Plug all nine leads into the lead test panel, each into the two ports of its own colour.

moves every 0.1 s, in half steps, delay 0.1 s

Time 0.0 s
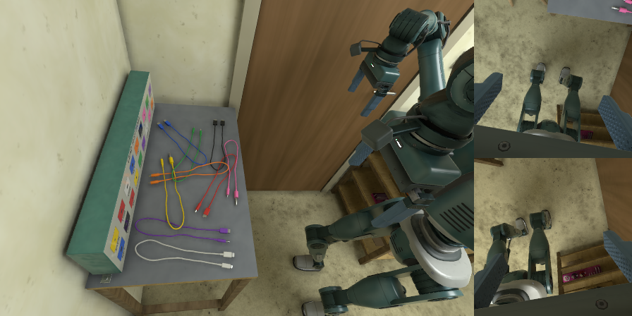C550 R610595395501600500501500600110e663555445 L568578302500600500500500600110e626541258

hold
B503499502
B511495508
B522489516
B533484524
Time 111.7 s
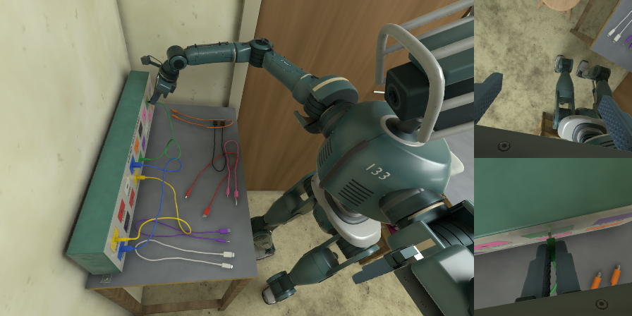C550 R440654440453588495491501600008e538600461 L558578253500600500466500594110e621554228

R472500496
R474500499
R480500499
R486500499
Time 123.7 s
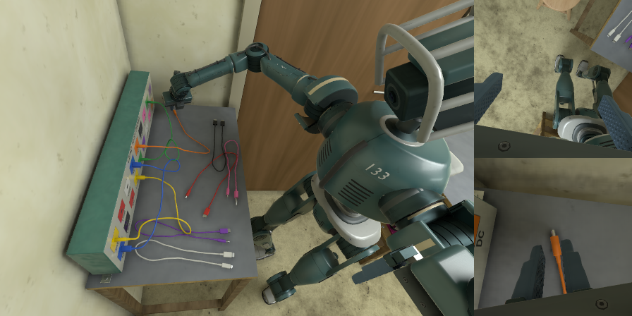C550 R458676461479588542590501543020e537604460 L558578253500600500466500594110e621554228

R500512504500502500500
R500524508
R500534506500502500500
R498532504
R500528500
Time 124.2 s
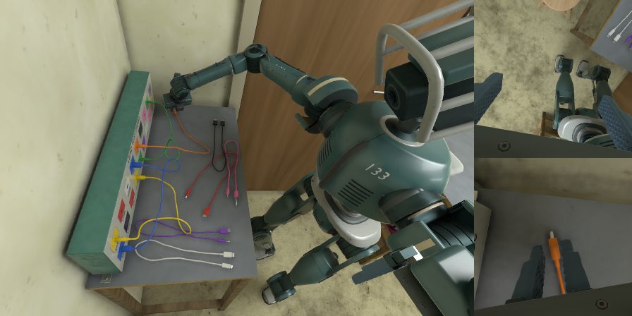C550 R458680462479588543591501542020e536606459 L558578253500600500466500594110e621554228

R500520500
R500510500
hold
R500502500500500500480
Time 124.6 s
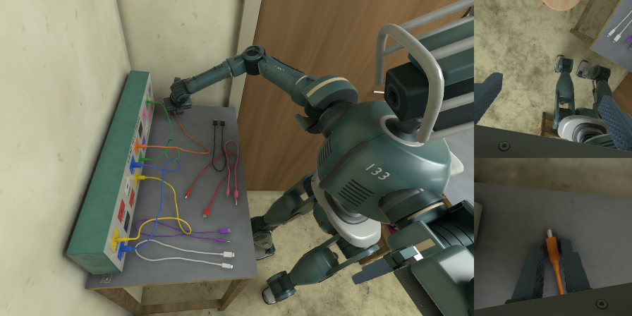C550 R457684462479588543591501542020e535607458 L558578253500600500466500594110e621554228

hold
hold
hold
hold
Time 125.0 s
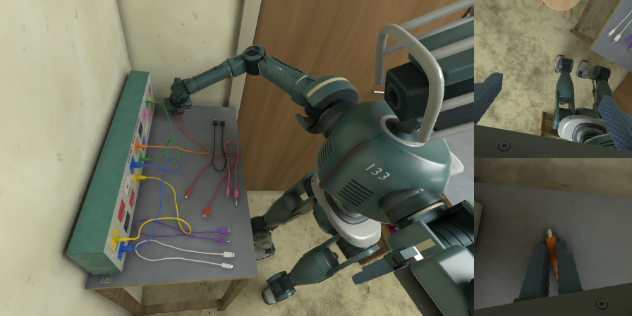C550 R457684462479588543591501542010e535607458 L558578253500600500466500594110e621554228

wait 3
R500478500
R498448500
R496414502500490500500
R494396502500476500500
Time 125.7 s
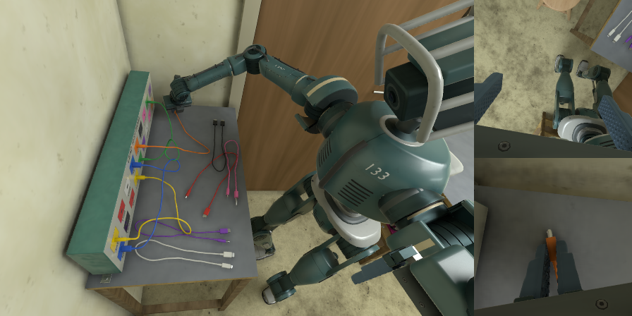C550 R457679462479588543591501542010e536606459 L558578253500600500466500594110e621554228

R488396499500454500500
R482408497502434500500
R470430496502422500500
R460454496502420500500
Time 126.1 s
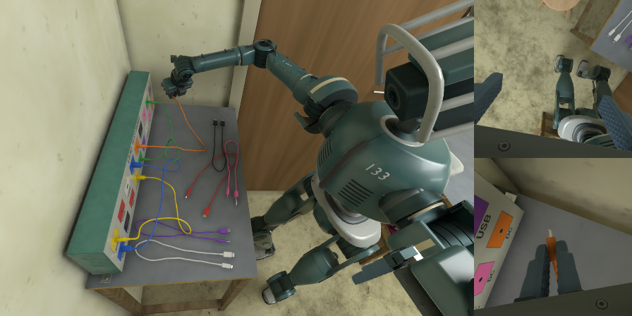C550 R455659462467588534574502568010e544602465 L558578253500600500466500594110e621554228

R456498496500418500500
R460540494500420500500
R468566494502426500500
R474570493502438500500
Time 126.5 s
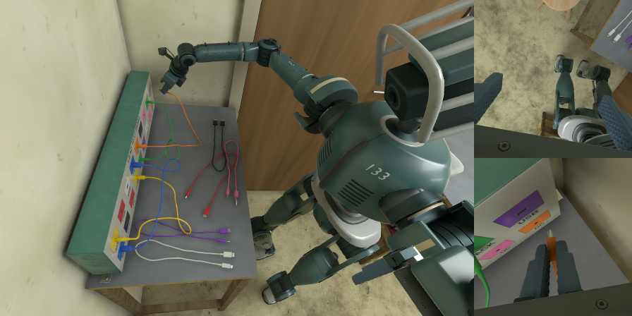C550 R447656461452587511525502597010e547602466 L558578253500600500466500594110e621554228

R480564495500456500500
R486552497500474500500e475508487
R492532498e484500491
hold
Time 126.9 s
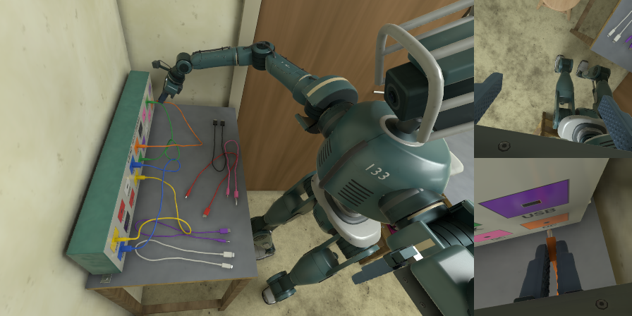C550 R442669460450587495493501600010e542604463 L558578253500600500466500594110e621554228

hold
hold
R496500500500500498500
R492502498
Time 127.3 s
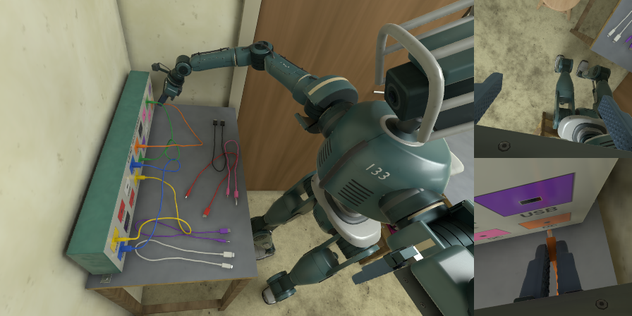C550 R442671460450587495492501600010e541604463 L558578253500600500466500594110e621554228

R488502497
R486502497
R482500497
R478500497
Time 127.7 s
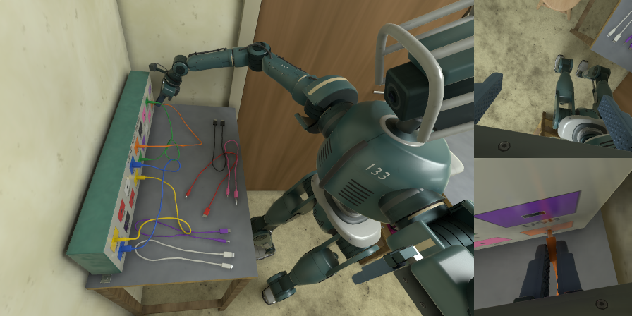C550 R439671459451587495491501600010e539604461 L558578253500600500466500594110e621554228

R474500497
R470500496
hold
R478502497500500504500
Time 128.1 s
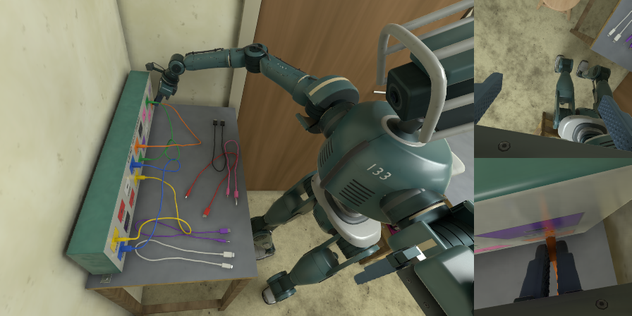C550 R437671459453588495491501600010e535605458 L559578253500600500466500594110e621554228

R488500499
R494500500
R500500500
R502500498
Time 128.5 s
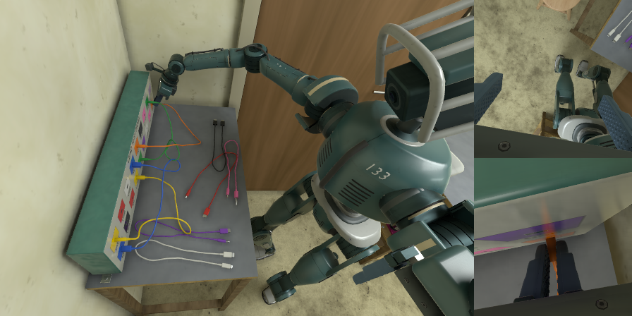C550 R437671459452588495491501600010e535605458 L558578253500600500466500594110e621554228

R502500498
hold
hold
R502500498500500500510
hold
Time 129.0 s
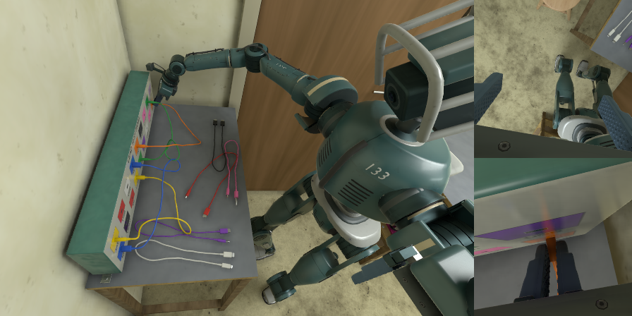C550 R437671459451587495492501600010e536605459 L558578253500600500466500594110e621554228

hold
hold
R510486503
R526464503
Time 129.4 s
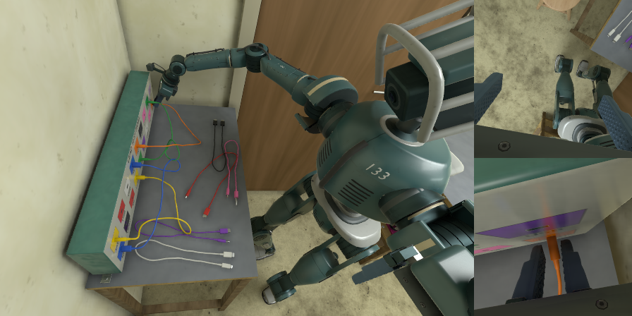C550 R438671459451587495492501600020e537605459 L558578253500600500466500594110e621554228

R544440504
R562424503
R575424484498498500500
R583440449500494500500
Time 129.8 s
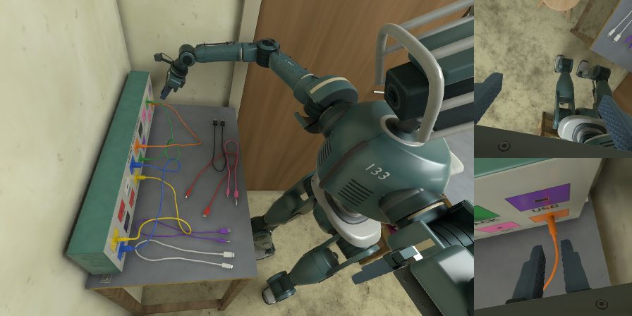C550 R448658459451587495491501600020e547602466 L558578253500600500466500594110e621554228

R577466412500482500500
R563492383500466500500
R552510367500450498500
R544518360500436498500
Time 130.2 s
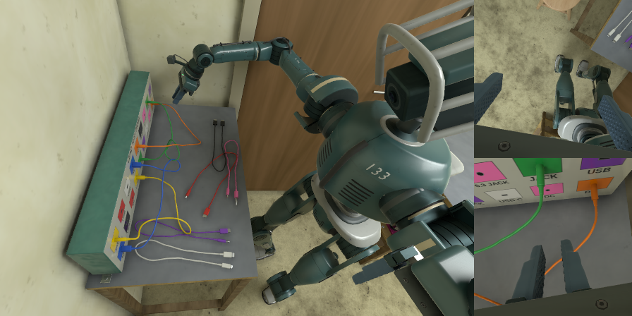C550 R463652440452587487475500597020e559601471 L558578253500600500466500594110e621554228

R540518358500428498500
R540518358500424498500
R538516360500424498500
R538516362498428498500
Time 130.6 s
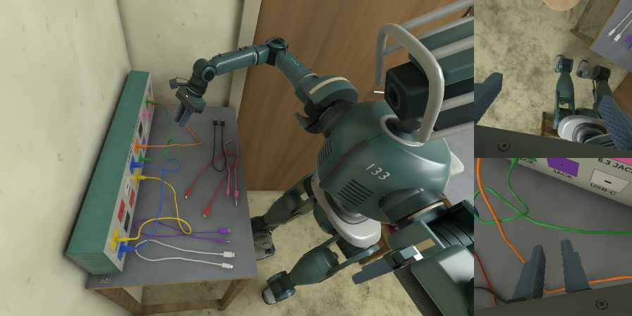C550 R471656411465588467431500572020e554601470 L558578253500600500466500594110e621554228

R538516362498436498500e432500464 Le502500500
R540516362498444500500e428498458
R538514364500460502500e429498452
R540518366500476500500e429502446
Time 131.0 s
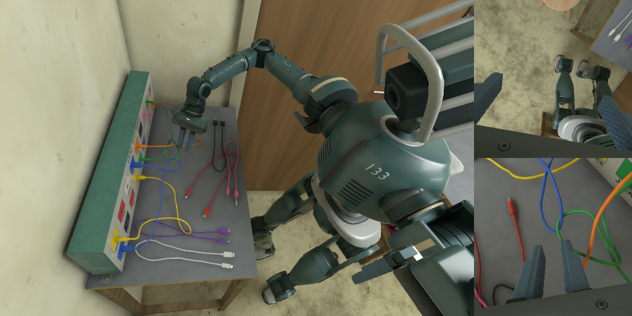C550 R479659383483587455407500536020e541602463 L558578253500600500466500594110e621554228

R537530382e435504444
R529554409498498500500
R519568443
R507566474
